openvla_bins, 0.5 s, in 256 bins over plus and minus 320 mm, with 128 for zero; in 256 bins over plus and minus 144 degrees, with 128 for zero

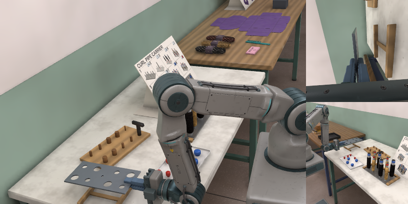R -81 267 1281, -91 -8 41, 12 89 45, 5. Base. Camera 906, -10 -88 -46

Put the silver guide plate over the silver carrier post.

140 81 138 130 143 136 1 128 128 128
